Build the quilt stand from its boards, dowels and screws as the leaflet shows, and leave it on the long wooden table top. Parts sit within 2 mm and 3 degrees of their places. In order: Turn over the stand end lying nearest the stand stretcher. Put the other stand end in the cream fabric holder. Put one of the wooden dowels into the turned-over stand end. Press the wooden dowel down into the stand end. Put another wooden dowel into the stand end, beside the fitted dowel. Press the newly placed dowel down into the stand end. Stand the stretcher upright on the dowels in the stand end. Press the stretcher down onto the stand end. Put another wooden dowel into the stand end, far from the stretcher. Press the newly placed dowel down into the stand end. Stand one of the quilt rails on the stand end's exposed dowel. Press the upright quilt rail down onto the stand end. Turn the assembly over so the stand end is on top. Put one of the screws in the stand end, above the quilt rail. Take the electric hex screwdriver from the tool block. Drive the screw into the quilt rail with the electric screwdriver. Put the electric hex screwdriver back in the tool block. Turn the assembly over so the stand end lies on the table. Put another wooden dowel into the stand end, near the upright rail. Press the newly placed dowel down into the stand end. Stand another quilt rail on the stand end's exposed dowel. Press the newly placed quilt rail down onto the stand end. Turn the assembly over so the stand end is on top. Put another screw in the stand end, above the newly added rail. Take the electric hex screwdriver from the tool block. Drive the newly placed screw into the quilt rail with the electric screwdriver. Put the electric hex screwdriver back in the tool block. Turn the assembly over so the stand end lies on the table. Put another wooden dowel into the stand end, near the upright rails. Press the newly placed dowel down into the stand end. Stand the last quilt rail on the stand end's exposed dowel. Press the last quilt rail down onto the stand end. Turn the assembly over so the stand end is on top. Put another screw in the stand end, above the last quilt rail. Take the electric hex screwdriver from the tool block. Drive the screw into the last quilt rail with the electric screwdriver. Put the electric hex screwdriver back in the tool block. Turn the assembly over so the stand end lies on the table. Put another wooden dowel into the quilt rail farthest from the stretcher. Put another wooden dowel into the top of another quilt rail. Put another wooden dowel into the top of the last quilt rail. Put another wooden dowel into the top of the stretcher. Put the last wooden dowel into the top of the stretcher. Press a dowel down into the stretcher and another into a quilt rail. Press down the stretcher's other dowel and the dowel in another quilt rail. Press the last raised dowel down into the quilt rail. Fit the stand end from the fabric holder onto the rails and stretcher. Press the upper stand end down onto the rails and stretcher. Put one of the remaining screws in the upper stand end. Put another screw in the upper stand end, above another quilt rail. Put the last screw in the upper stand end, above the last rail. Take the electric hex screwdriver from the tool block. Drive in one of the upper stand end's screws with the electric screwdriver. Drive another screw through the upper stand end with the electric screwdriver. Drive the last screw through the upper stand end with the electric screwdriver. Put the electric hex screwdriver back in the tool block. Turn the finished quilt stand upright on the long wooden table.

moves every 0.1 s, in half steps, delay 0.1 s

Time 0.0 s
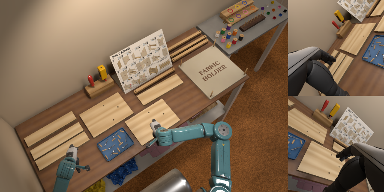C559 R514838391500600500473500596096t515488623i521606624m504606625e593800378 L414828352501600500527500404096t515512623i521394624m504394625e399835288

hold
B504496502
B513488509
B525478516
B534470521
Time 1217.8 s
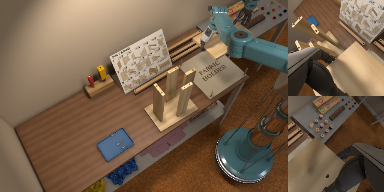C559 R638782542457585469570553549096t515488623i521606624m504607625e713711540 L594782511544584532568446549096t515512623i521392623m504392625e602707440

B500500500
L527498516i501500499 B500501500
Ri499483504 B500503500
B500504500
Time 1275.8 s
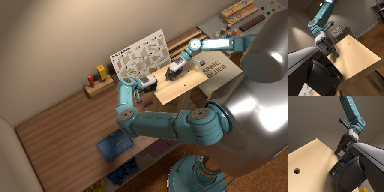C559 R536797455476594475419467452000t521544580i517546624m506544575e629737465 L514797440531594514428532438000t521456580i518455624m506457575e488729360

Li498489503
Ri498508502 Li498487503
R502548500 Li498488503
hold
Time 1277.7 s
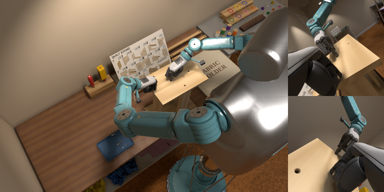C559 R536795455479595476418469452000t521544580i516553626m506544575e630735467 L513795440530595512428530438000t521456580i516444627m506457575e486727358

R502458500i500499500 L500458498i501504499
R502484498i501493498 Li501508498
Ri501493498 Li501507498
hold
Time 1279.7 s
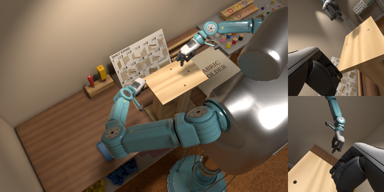C559 R551768462477595478414469458000t521544580i517548625m506544575e652720477 L495787432506594533459533415000t521456580i517452624m506457575e479717332

R535466517500504500500 L468498475504474498500
R537466517500504500500 L470504473504474498500
R537466517500506500500 L470510471502474496500
R537468515500506500500 L468510471500474496500
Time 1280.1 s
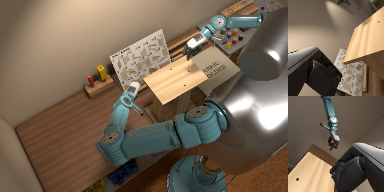C559 R558761465476595479413469462000t521544580i517548625m506544575e661715478 L488787427500593536477535409000t521456580i517452624m506457575e478713326

R537466515500504500500 L468512471500474496500
R537466515498504500500 L466510471500472496500
R537466517498506500500 L467510467500472496500
R535466517500506502500 L467508465500474496500
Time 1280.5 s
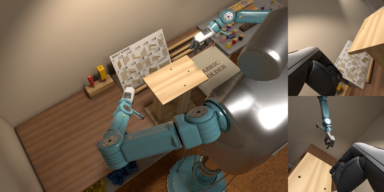C559 R566754468475595480412469465000t521544580i517548625m506544575e669711477 L481789421497593536496536407000t521456580i517452624m506457575e478710323

R537466515500506500500 L467510465500474496500
R537466515500506500500 L469508463502474496500
R537466517500506500500 L467508461502474498500e504492478
R537466517500504500500 L467506461502474498500e502488482
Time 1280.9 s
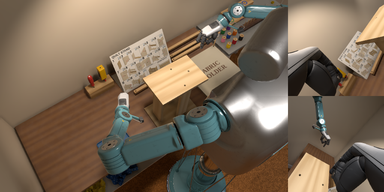C559 R573746472473594481410468469000t521544580i517548625m506544575e678706476 L474791413492593536515537408000t521456580i517452624m506457575e479709318

R539464517498506500500 L465504461500474498500
R550452524498508500500 L466506455500472498500
R564438530500510500500 L464504451502472500500
R572430532500510502500 L471502459502476500500
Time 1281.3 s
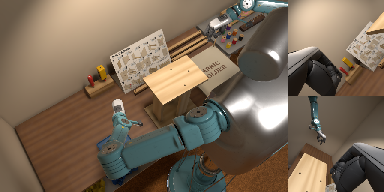C559 R583737477472594482409468474000t521544580i517548625m506544575e687700472 L466792404487593535533537413000t521456580i517452624m506457575e480707313

R574430530500510502500 L480502472500484500500
R574432532500510500500 L491502487500492500500
R573432534498512500500
R571432534498512500500
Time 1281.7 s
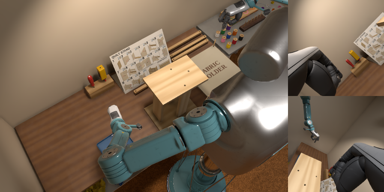C559 R598722483470594485407467481000t521544580i517548625m506544575e698692464 L463793399483593534542538417000t521456580i517452624m506457575e480706311

R570432532500510500500
R562440527500508500500
R552452523500508500500
R535468515498506500500
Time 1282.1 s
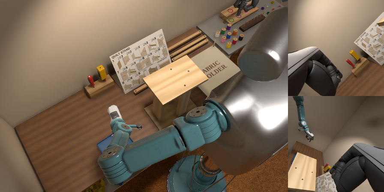C559 R612709490468594486406467488000t521544580i517548625m506544575e704688458 L463792399483593534541538417000t521456580i517452624m506457575e480706311

R521478510498504500500
R509490507
R504498502
hold
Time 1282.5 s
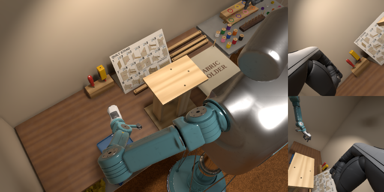C559 R616705492468594487406466491000t521544580i517548625m506544575e705687457 L463793399483593534541538417000t521456580i517452624m506457575e480706311

hold
R500500500 Lt499500502i499497501
Lt499501515i498483504
Lt497517537i498465504
Lt495545541i499456501
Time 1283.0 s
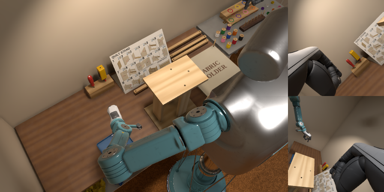C559 R617705492468594486406467491000t521544580i517548625m506544575e705687457 L463793399483593534541538417000t520458597i515435628m506457575e480706311

Lt495554526i500461496
Li500477496
Lt499517498i500486496
Lt500506498
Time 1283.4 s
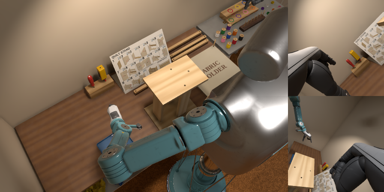C559 R616705492468594487406467491000t521544580i517548625m506544575e705687457 L463793399483593534541538417067t515510624i515399625m506457575e480706311

hold
hold
R500504500 L500504500t500501500
R500510500e500508500 L500510500e502514496
